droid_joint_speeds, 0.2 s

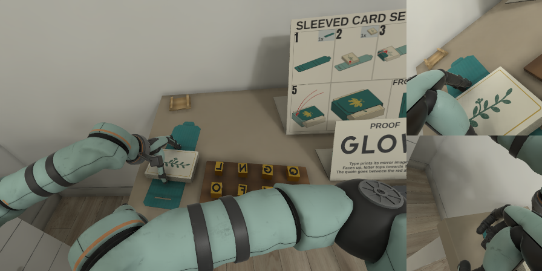R joints 99 -5 -73 102 74 -104 106, 293 251 34, 1 1 -100, 64 77 2, 28, tips 13 11 90, 13 67 91, 5 36 62. L joints 26 70 -9 132 74 -88 93, 487 274 16, 4 -25 -97, -98 -17 0, 81, tips 13 19 99, 18 -97 101, 4 -98 100. Torso joints 132. Base. Head 22 30. Camera 224 36 439, 63 32 -70, 36 -93 -10

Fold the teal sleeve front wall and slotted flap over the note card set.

[0.00, 0.00, 0.00, 0.00, 0.00, 0.00, 0.00, 0.65, 0.000, 0.000, 0.000, 0.000, 0.000, 0.000, 0.000, 0.000, 0.000, 0.07, 0.10, 0.07, -0.01, 0.21, 0.03, -0.11, 0.00, 0.001, -0.006, 0.003, -0.002, 0.024, 0.017, 0.000, 0.007, 0.006, 0.000, 0.000, 0.000, 0.00, 0.00, 0.00]
